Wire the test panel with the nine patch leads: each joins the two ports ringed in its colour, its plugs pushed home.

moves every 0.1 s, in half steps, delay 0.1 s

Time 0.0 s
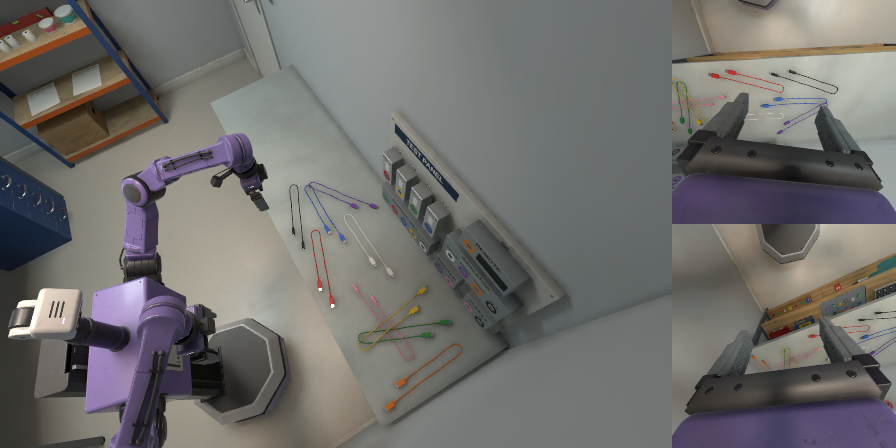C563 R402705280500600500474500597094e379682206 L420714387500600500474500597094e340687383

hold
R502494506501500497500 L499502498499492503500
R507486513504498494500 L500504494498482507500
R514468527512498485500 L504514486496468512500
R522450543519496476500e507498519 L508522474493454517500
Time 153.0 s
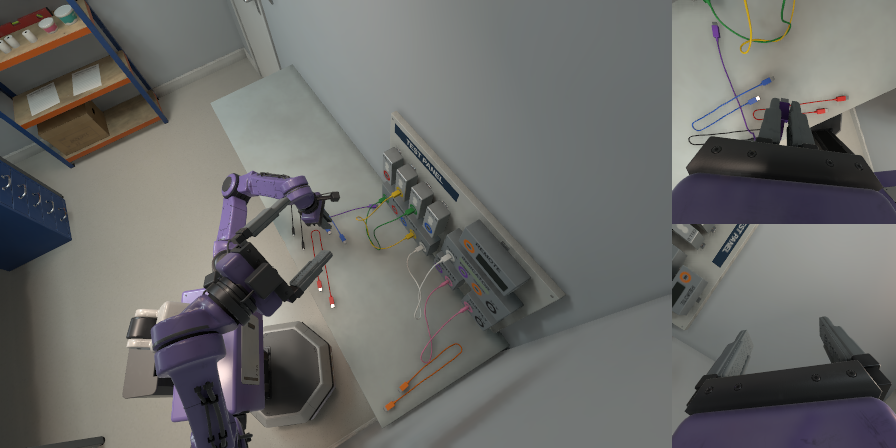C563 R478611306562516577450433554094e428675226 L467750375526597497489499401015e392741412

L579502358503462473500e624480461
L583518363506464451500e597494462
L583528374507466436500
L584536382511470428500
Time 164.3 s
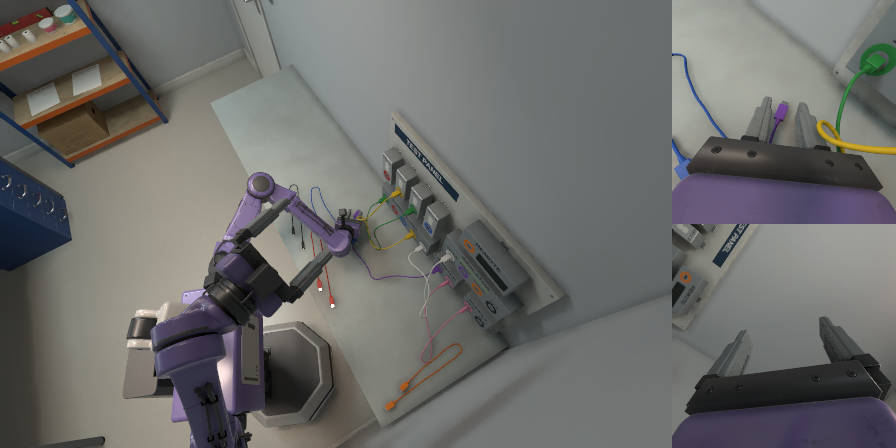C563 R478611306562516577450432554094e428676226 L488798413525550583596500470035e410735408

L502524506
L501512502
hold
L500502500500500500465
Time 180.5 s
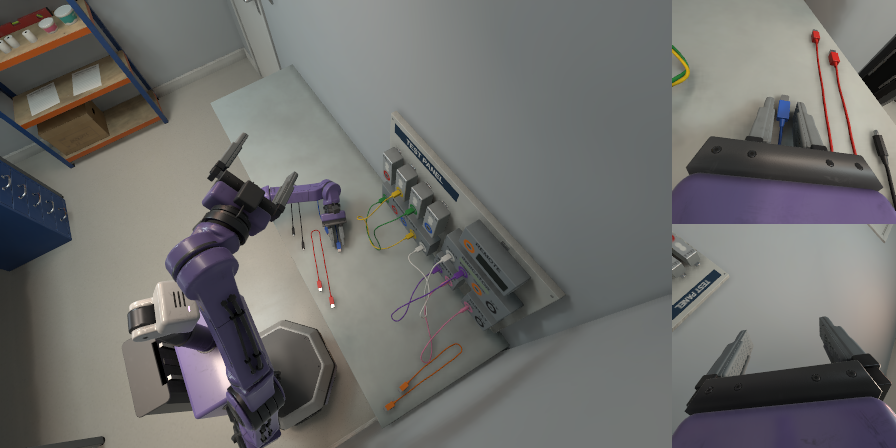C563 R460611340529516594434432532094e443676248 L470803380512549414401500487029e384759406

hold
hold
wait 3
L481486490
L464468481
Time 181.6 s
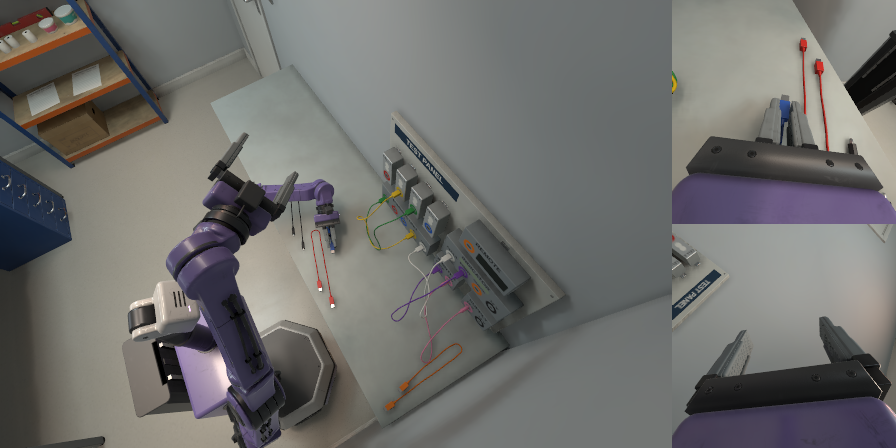C563 R460611341529516594434432532094e443676248 L463796375512551415401500486015e374756409

L496414463497434499500
L510428469497426499500
L521446476497424499500
L530456483500424500500
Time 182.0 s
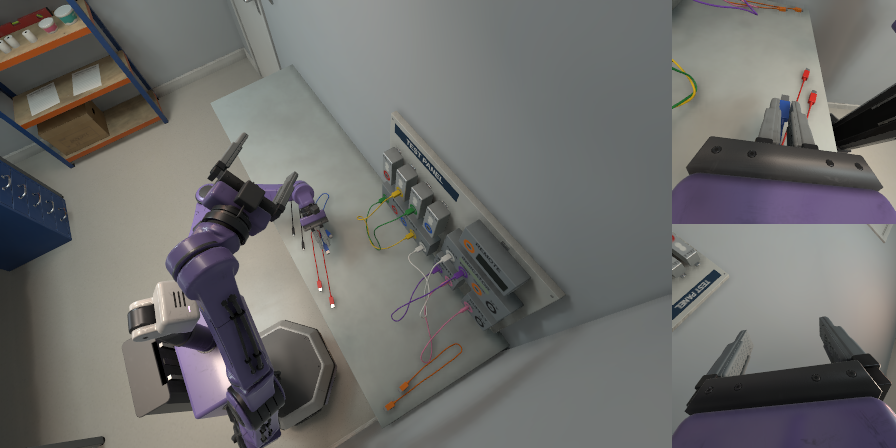C563 R460611341529516594434432532094e443676248 L460782369539551423411500455015e355750410

L538462493500422500500
L542462500500422500500
L546464505499424498500
L548464511499426498500
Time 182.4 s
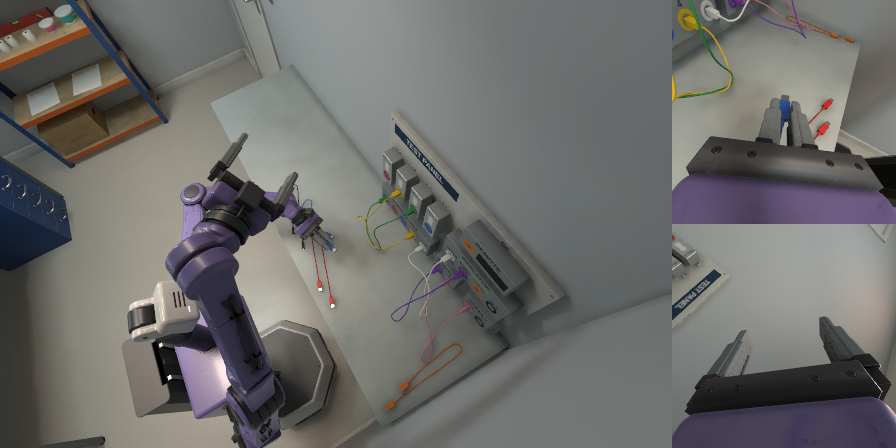C563 R460611340529516594434432532094e443676248 L466775367568552448440499420015e346746409

L555466517499426498500
L562466525499424498500e565508511
L567468534499422498500e592516510
L573470540501420497500
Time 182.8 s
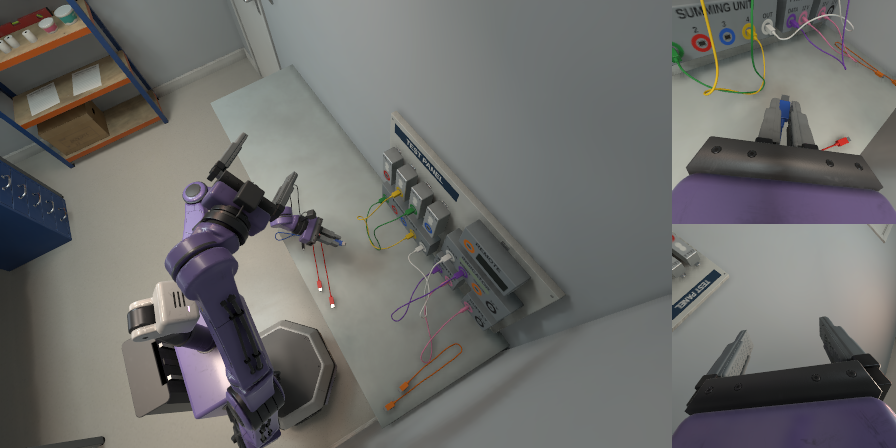C563 R460611340529516594434432532094e442676248 L475770369584551481478500402015e351745410

L578480547499418498500
L582492547501420497500
L590520551499430498500
L598544555502444499500
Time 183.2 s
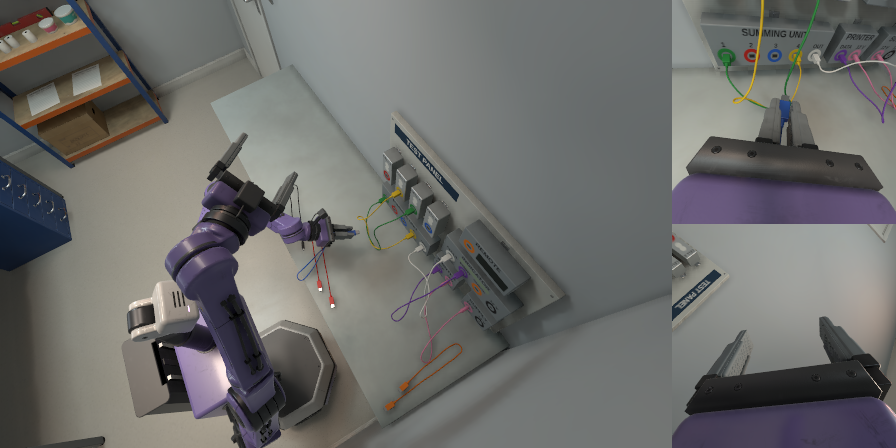C563 R460611340529516594434432532094e443675248 L488766376584551520523499403015e371748411

L607562552500464500500
L614564541
L611560520500492500500
L601552505
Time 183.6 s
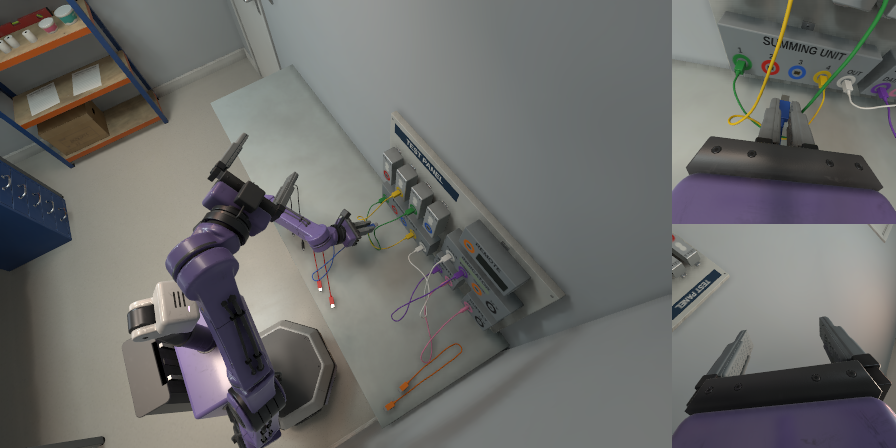C563 R460611340529516594434432532094e443675248 L505774385577550540547499412015e391750405

L578540500e563528461
L556528504
L532518506
hold
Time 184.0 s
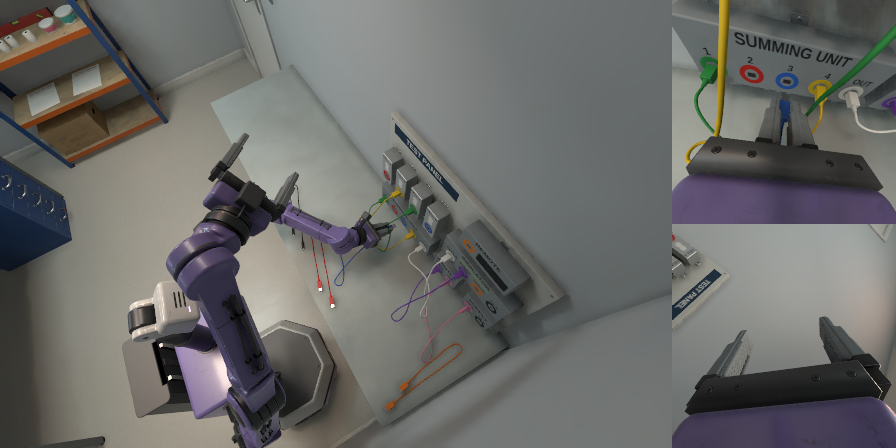C563 R461611340529516594434432532094e443676248 L520781385576550541548499412015e402754399

hold
L501502502
hold
hold
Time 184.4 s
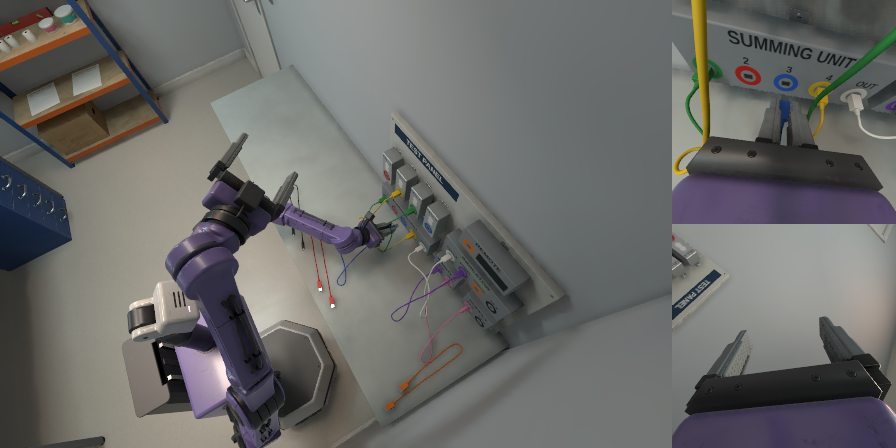C563 R460611340529516594434432532094e442676248 L522782386576550541548499412015e404755398

L508502506502500499500
L517500511
L522500515
L524500513502500499500
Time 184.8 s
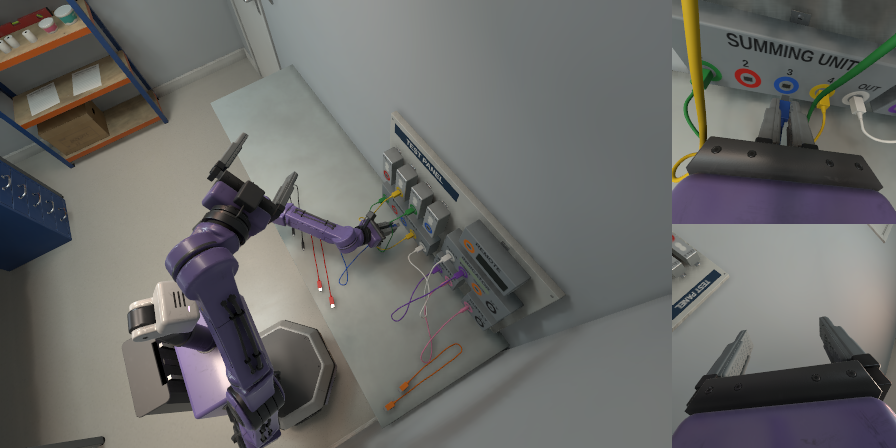C563 R460611341529516594434432532094e442676248 L524782387576550541548500412015e404755397

L519500512
L516500509
L513498508
L513498506
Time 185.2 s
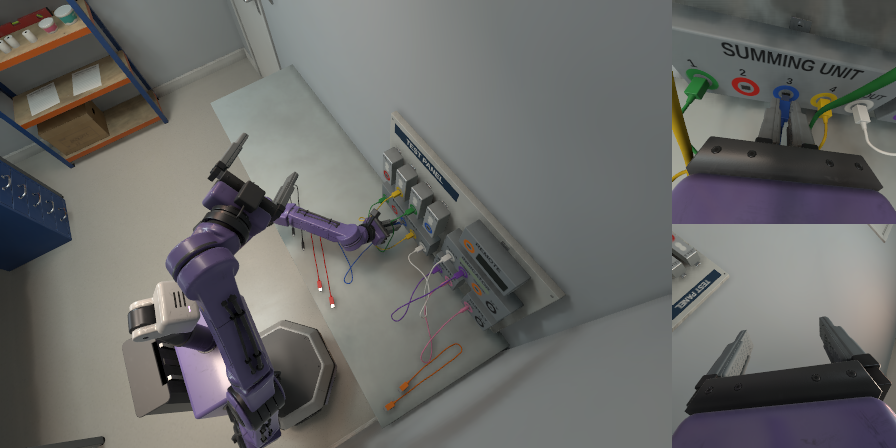C563 R460611340529516594434432532094e442676248 L527782389576549542548500412015e406755396

L510500505
L508500506
L508500506
hold
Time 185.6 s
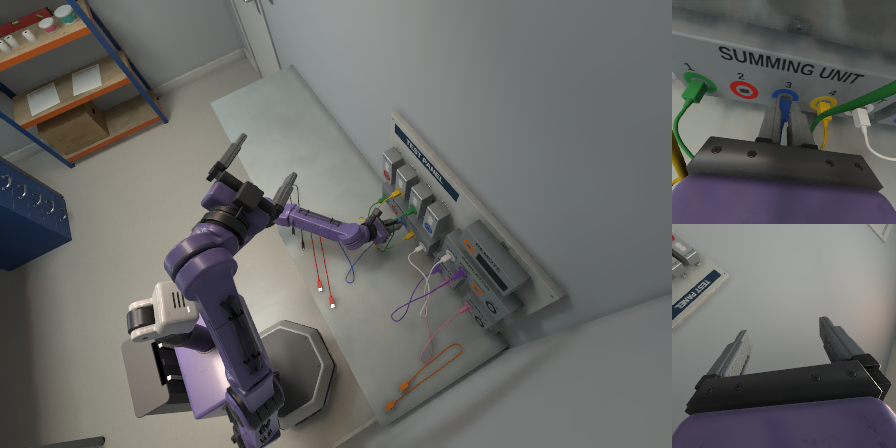C563 R460611340529516594434433532094e442676248 L528782390576549542548500412015e407755395

hold
hold
L508500506
L513500508
L519500510
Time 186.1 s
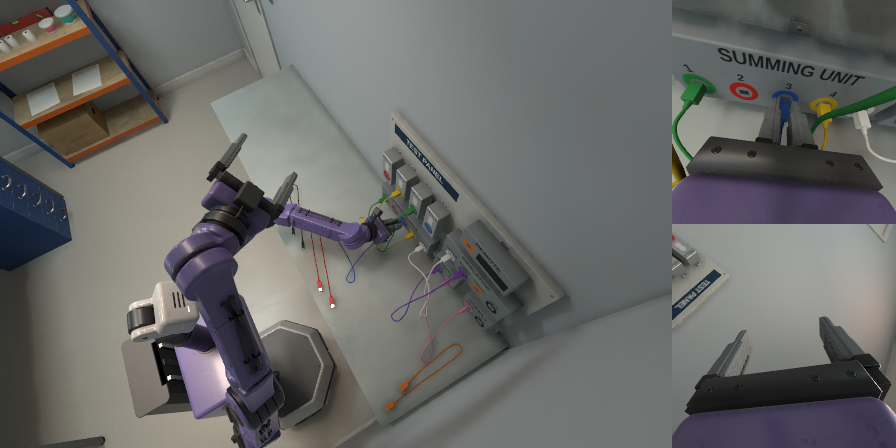C563 R460611340529516594434432532094e442676248 L529782390576549542548500412015e408755395

L521500512
L521500512
L519500512
L517500511
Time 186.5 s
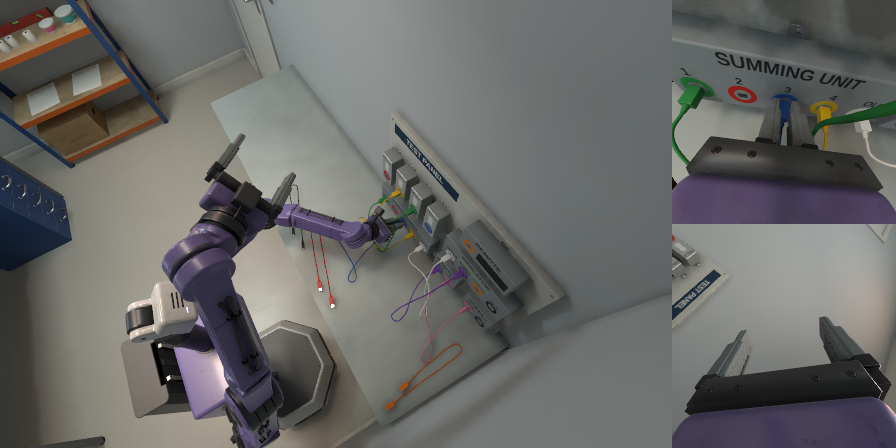C563 R459611340529516594433433532094e442676248 L530782391576550541548500412015e409755394

hold
hold
hold
L512500509
L506500506
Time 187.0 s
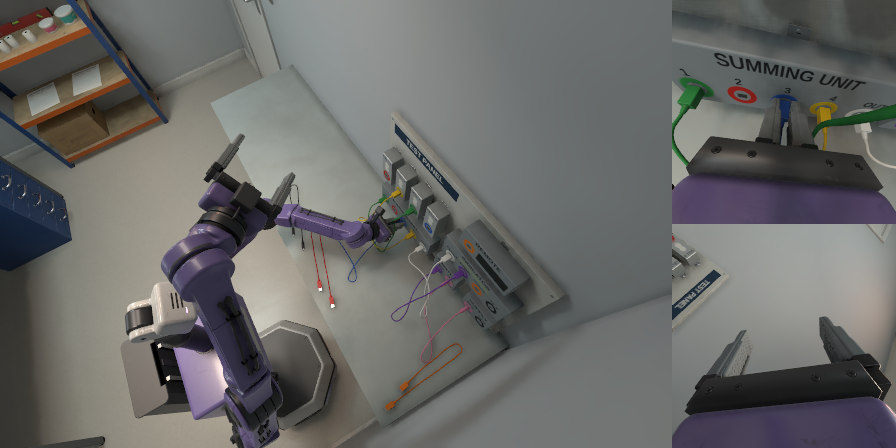C563 R459610340529516594433433532094e442676248 L530782391576551541548500412015e409755394

L501500504
L498500501
L496500499
hold
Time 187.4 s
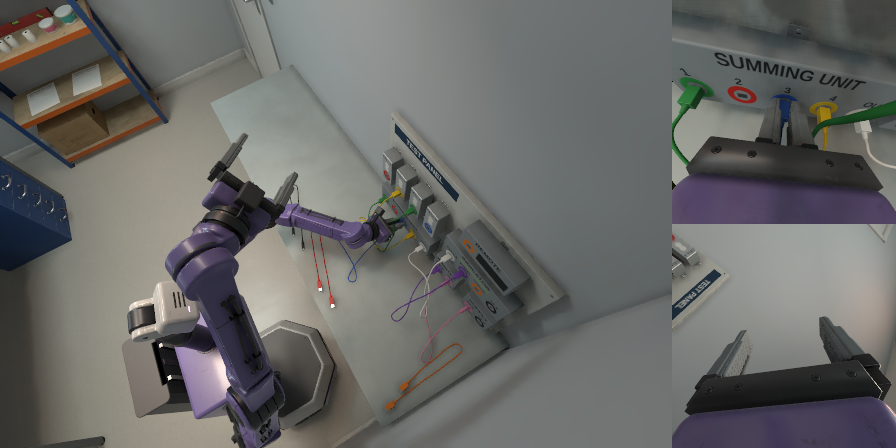C563 R461611340529516594434432532094e443676248 L530782391576550542548500412015e409755394

hold
hold
L496500499500500500518
hold
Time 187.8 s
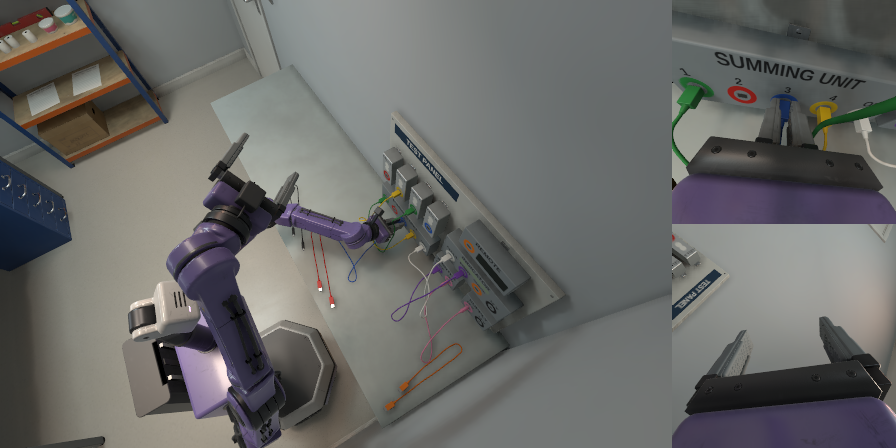C563 R461611340529516594434432532094e443676248 L530782391577549542548500412015e408755394

hold
L499500498
hold
hold
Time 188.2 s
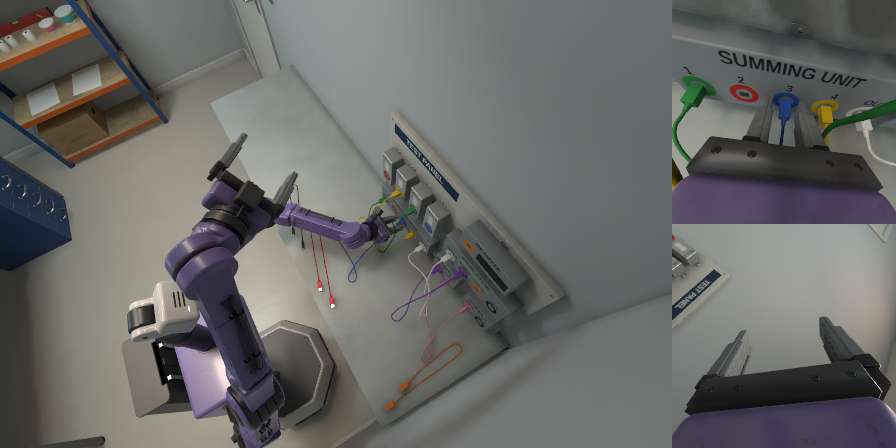C563 R460611341529516594434432532094e442676248 L529782391577549542548500412033e408755395

hold
L479492488
L453486476
L424478459
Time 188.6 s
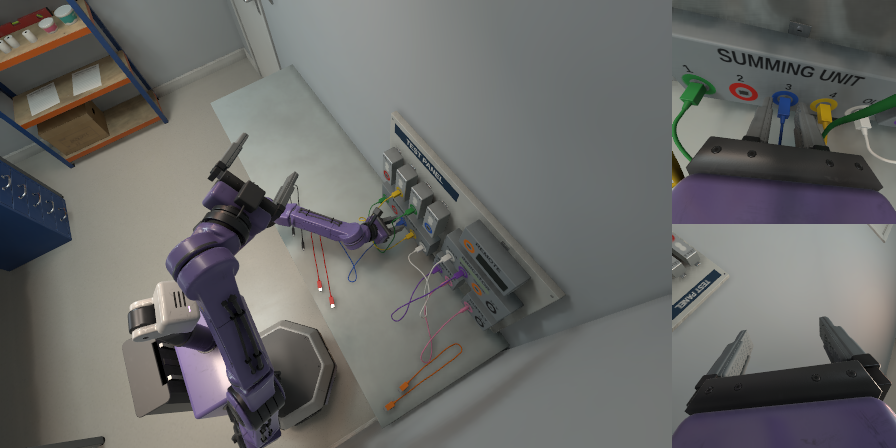C563 R461611341529516594434432532094e442676248 L528782390577549542548500412033e408755395

L401472448e446486538
L385468437e443482537
L372462432e440476536
L366456432501494502500e447466531
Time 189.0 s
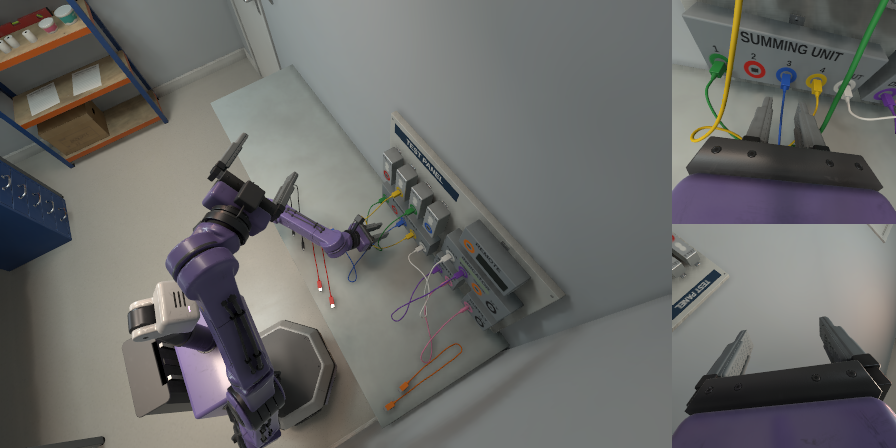C563 R460611341529516594434432532094e443676248 L511777380577549542548500412033e399753401

L364452438501488502517
L359456448501468502500
L356462459499450503500
L365476473499432503500
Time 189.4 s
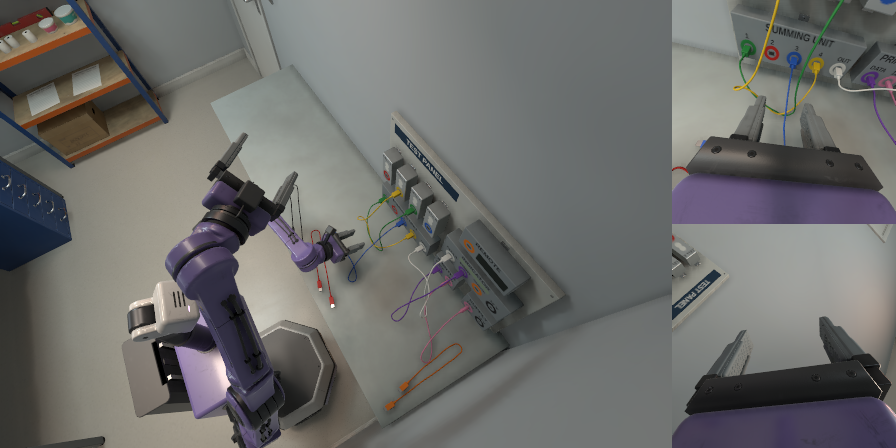C563 R460611341529516594434432532094e443676248 L488769370572549549556500417050e392746405

L383490486499424503500
L407506501499420503500
L428516512501418502500e563390431
L450526526500418500500e557404427
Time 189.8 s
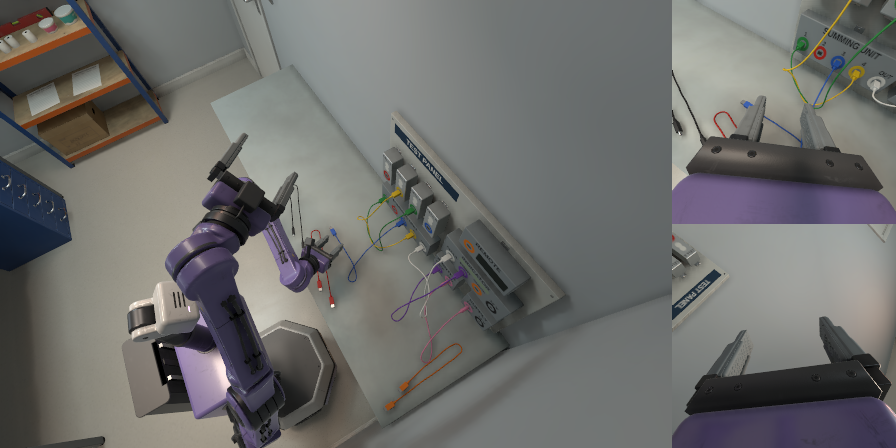C563 R460611340529516594434432532094e442676248 L469768368545550574585500448050e400729400

L470534536500418500500e555428428
L491544548500418500500e554464437
L508554552498420501500e556492442
L520562557498424501500e556516449
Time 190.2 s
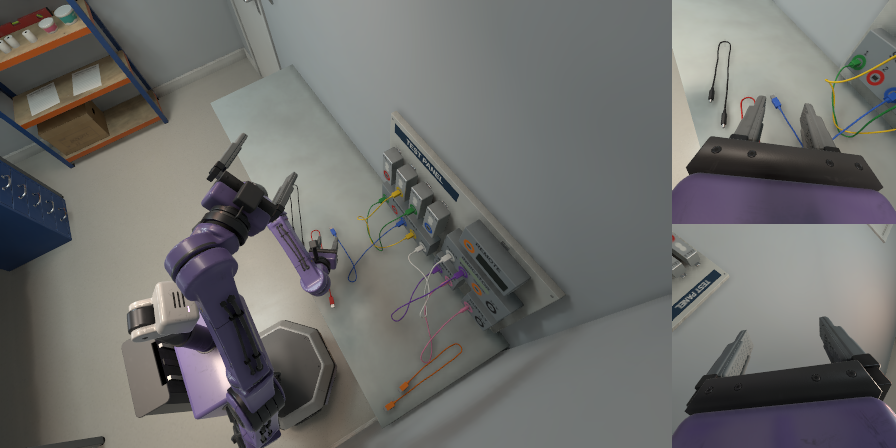C563 R460611340529516594434432532094e443675248 L464774374505549587600500494050e410717388

L525566555498430501500e554532454
L524566549500440500500e547540460
L518562540500452500500e542542464
L511552530499464498500e529534475
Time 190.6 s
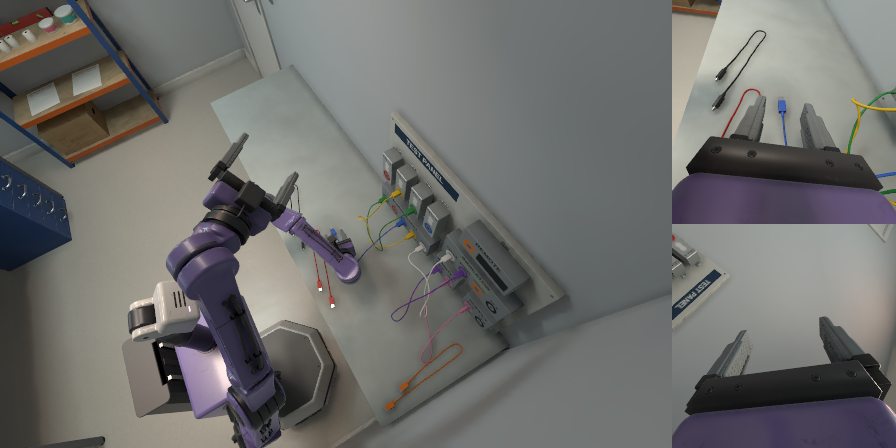C563 R461611341529516594434432532094e443675248 L468785384470550581594501534050e419720379

L505542520499476498500e521526482
L500526511499486498500
hold
hold
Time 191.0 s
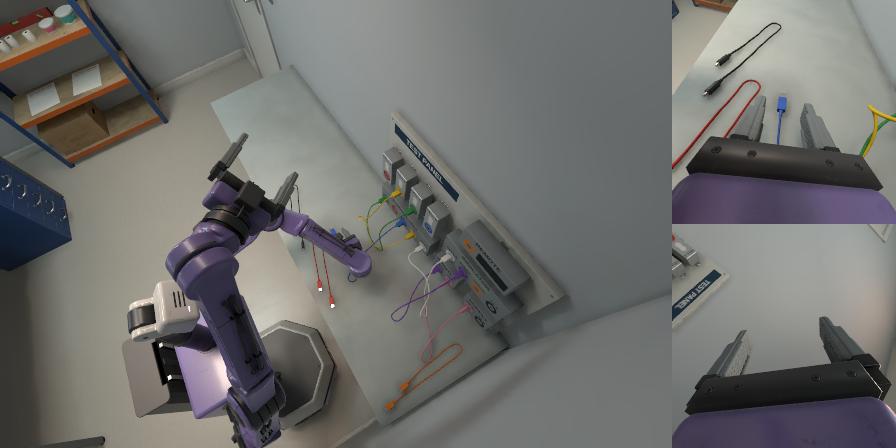C563 R460611340529516594434432532094e443675248 L469792387458550576588500548050e424725376

hold
L491512516500500500479
L484526533
L477542544500498500500
L477550542
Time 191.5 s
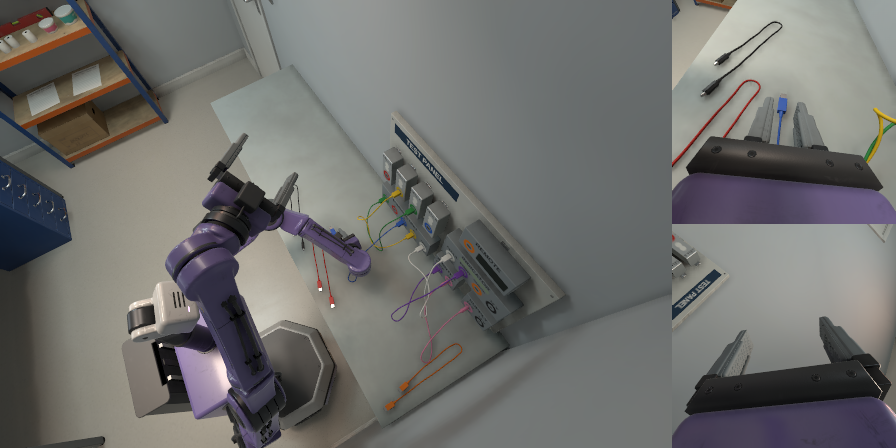C563 R460611340529516594434432532094e443675248 L468794389458550576588500548029e423727377

L483548531500498500500
L490542519
L496526508
hold
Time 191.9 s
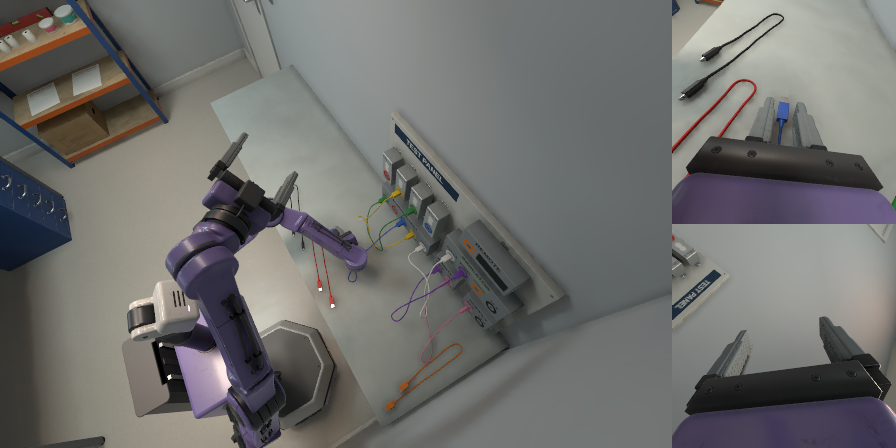C563 R460611341529516594434432532094e443675248 L465802395457550575587500549029e421732382

hold
L500502500500500500471
hold
hold
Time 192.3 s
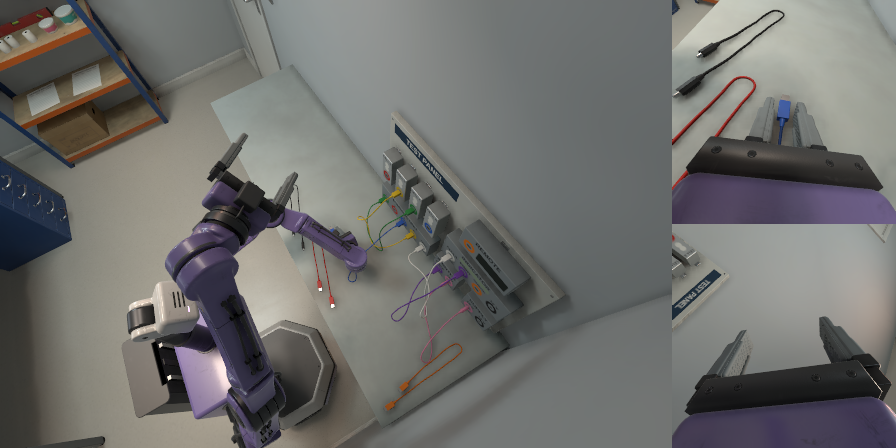C563 R460611340529516594434432532094e443675248 L464803395457550575587500549029e421733382

hold
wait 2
L498478494
L496452489498504501500
L496416476500512500500
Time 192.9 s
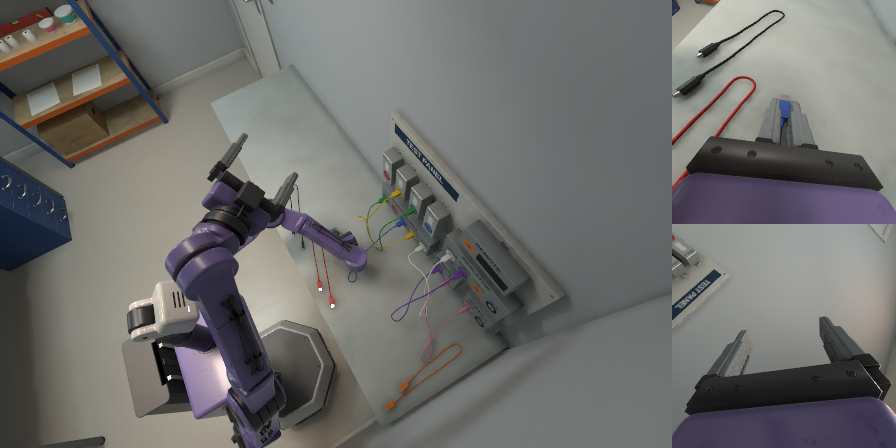C563 R460611340529516594434432532094e443675248 L464803395457550575587500549015e421733382

L492394460500524500500
L491380439500534500500
L491374425500542500500
L497372414501550502500
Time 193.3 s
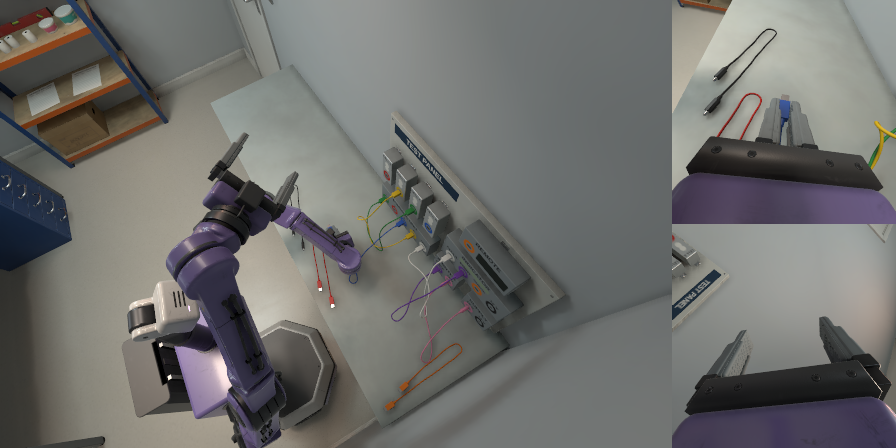C563 R460611341529516594434432532094e443675248 L464787389467551580592500538015e417719382

L506374409501556502500
L522376405501562502500
L537380405500566500500
L559386407500570500500
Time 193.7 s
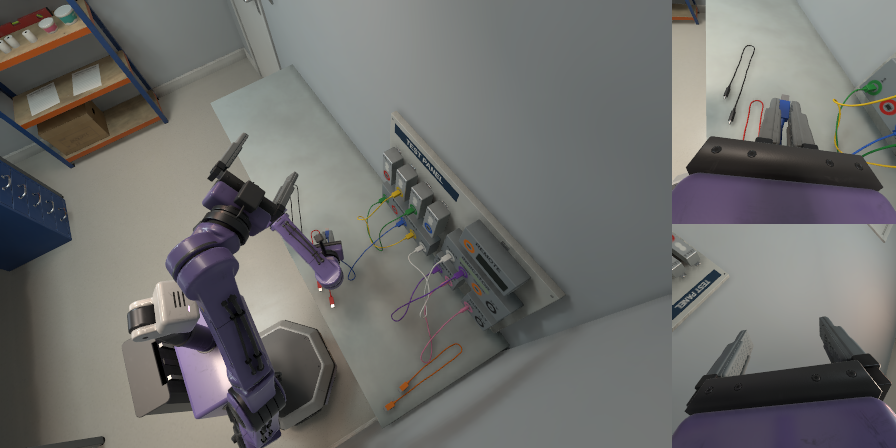C563 R460611340529516594434432532094e443675248 L464765374494551586600500507015e410703378

L581394410502574499500
L606406421502578499500
L626420430500578500500
L645436447500578500500
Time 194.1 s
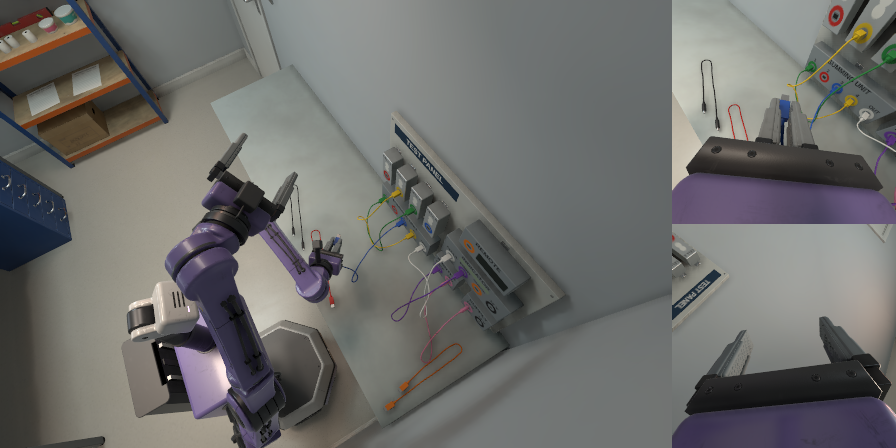C563 R460611340529516594434432532094e443675248 L477747359530550581594501465015e406696375

L658452462499574498500
L664472479499572498500
L666490495499566498500
L654510516499554498500
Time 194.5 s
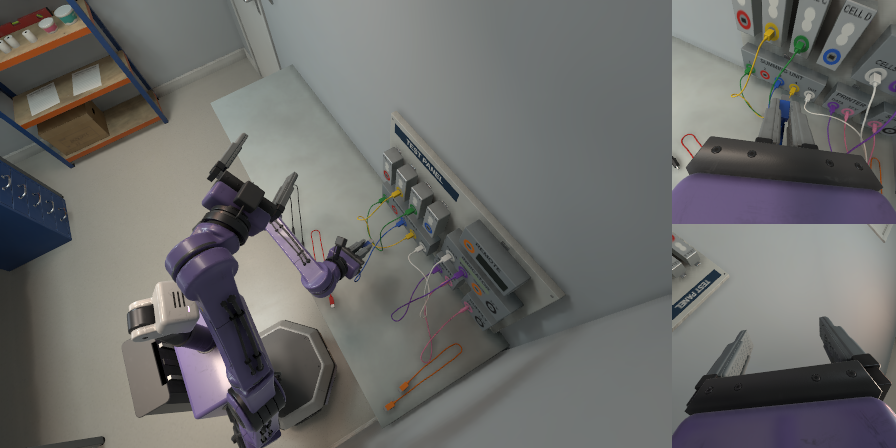C563 R460611340529516594434432532094e443675248 L502737351561551561570501428015e411704378

L638524532499538496500
L614532543499522496500
L592532544
L566528538
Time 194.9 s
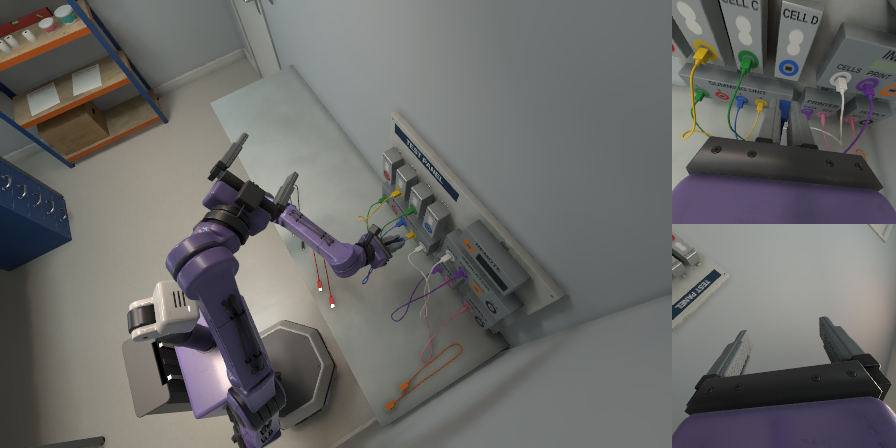C563 R460611341529516594434432532094e443675248 L526739354575551543549500413015e417716380

L547520530
L527514518500500500500
hold
hold
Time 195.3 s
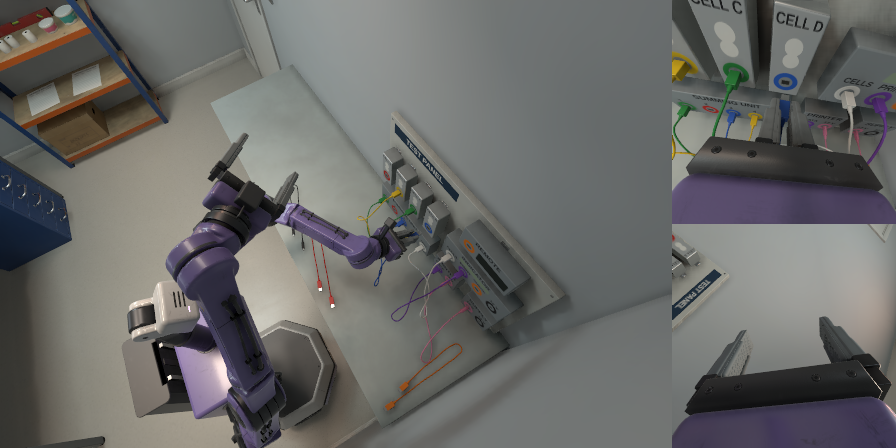C563 R460611340529516594434432532094e443675248 L536743359576550541548500412015e421721377

hold
hold
L511502507502500499500
L522502514501500497500
L529502517
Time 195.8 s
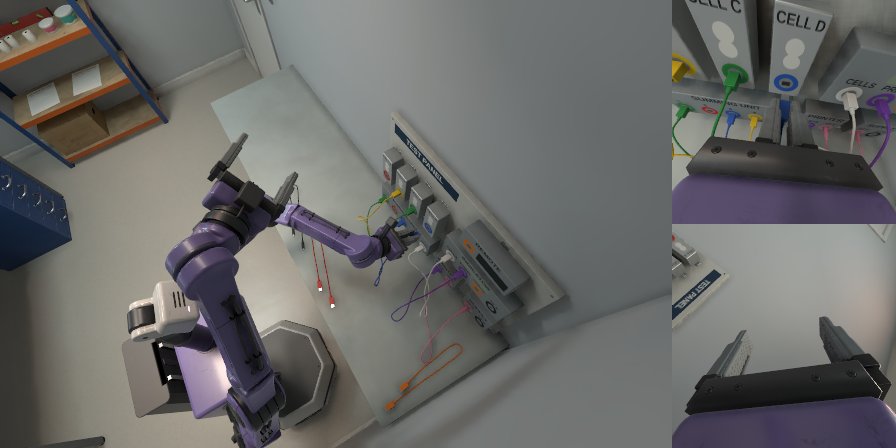C563 R460611340529516594434432532094e443675248 L537743360576550541548500412015e421721377

L527500516
L522500514
L519500510
L518498509
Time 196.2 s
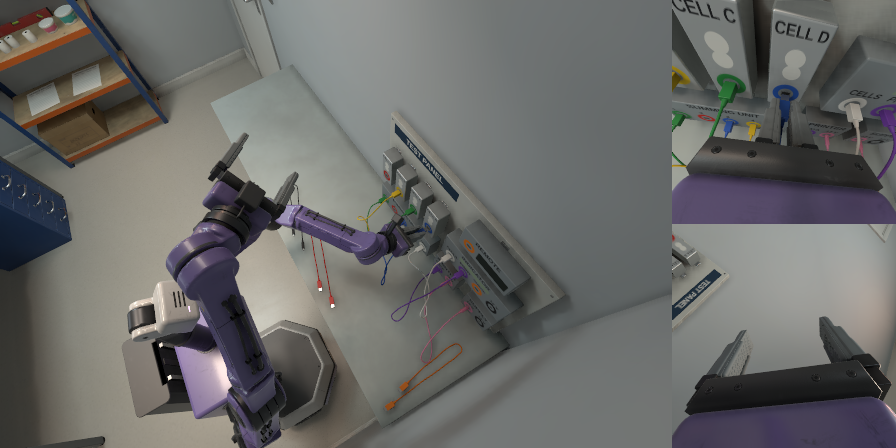C563 R461611340529516594434432532094e443675248 L542744363576549542548500412015e423723375

L516500509
L519500510
L519500510501500497500
L519500512
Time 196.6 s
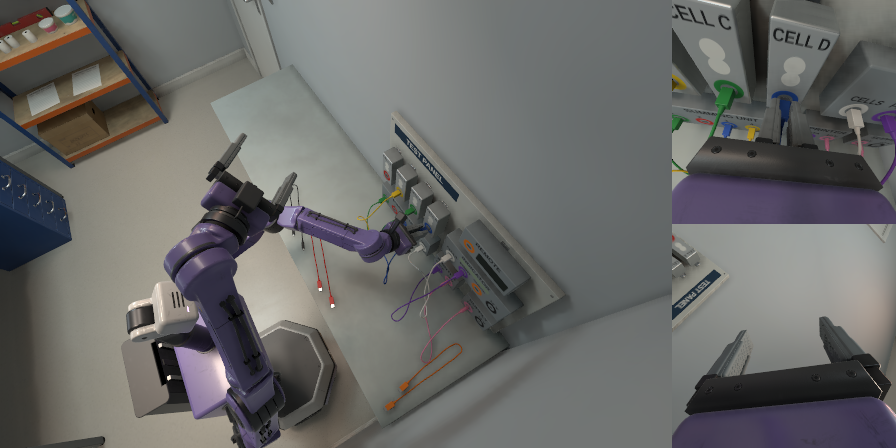C563 R460611340529516594434433532094e443675248 L544743364576550541548500412015e425724373

L521500512
L519500510
hold
hold
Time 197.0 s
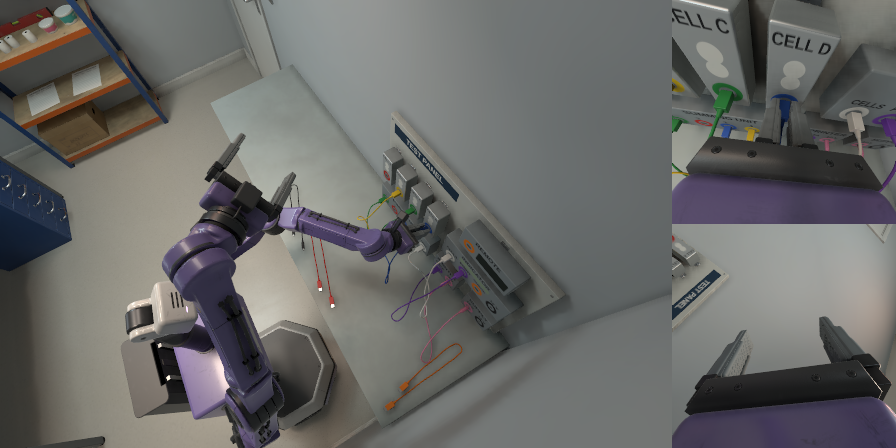C563 R459611340529516594433433532094e443675248 L545743364576550541548500412015e426724372

hold
hold
L511500507
L506500504
L501500502
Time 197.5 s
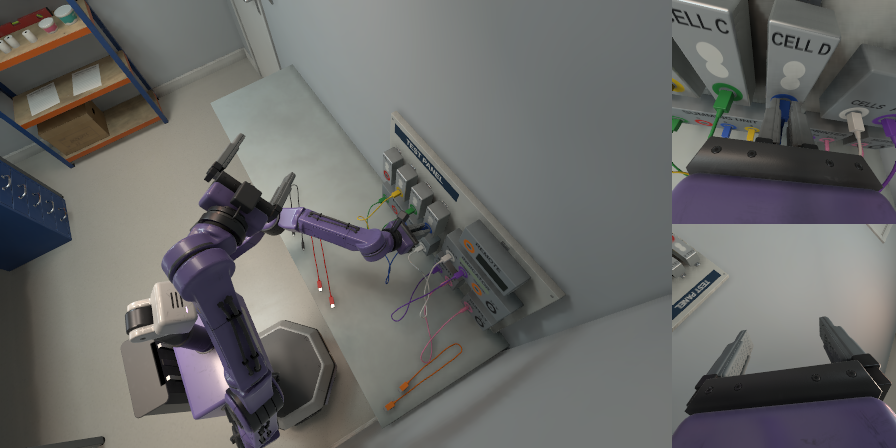C563 R459611340529516594433433532094e443675248 L545743364576550541548500412015e426724372

L498500501
L496500499
L495500498
hold
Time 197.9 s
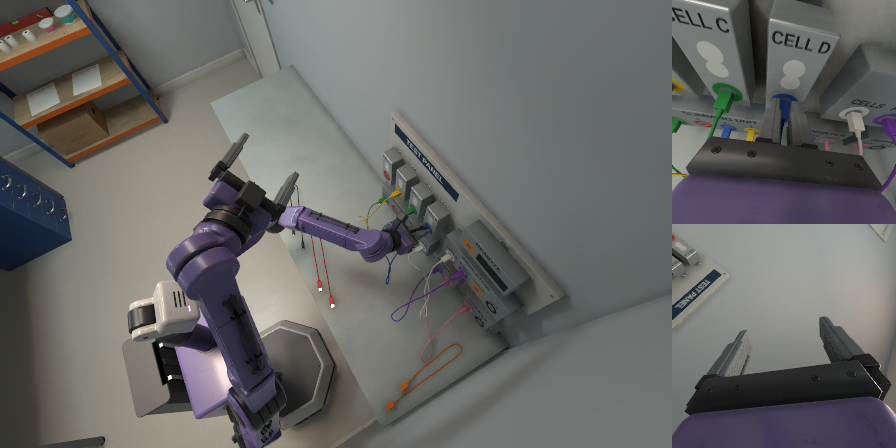C563 R461611340529516594434432532094e443675248 L545743364577549542548500412015e425724373

hold
hold
L497498499500500500500
hold
hold
hold
L498498501
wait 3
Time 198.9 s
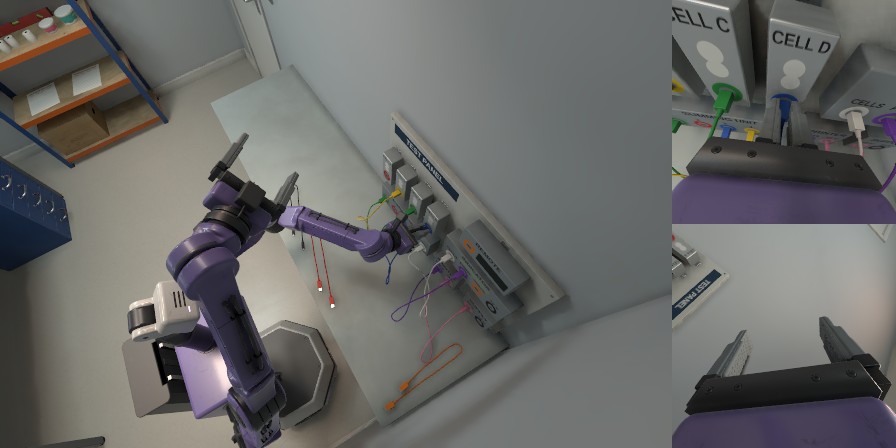C563 R461611340529516594434432532094e443675248 L545743364577548541547500412015e425724373

L498500501500500500518
hold
hold
L499500498
